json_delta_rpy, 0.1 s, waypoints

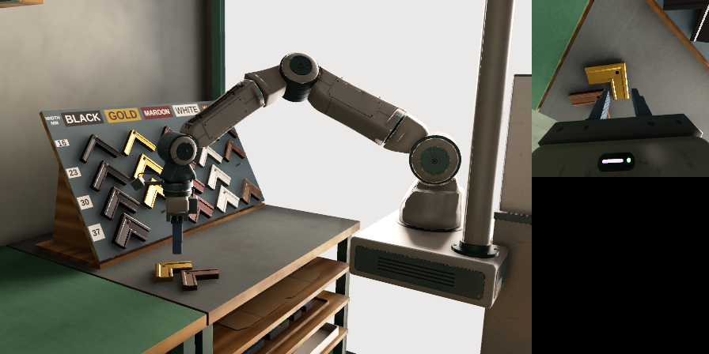R 511 405 61, 3 0 -100, 70 -72 2, 40. Camera -277 1203 449, 55 -81 -20, -82 -57 1

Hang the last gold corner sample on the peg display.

{"arm": {"position": {"x": -4.0, "y": 0.1, "z": -10.5}, "rotation": {"roll": -0.2, "pitch": 2.0, "yaw": 2.5}}}
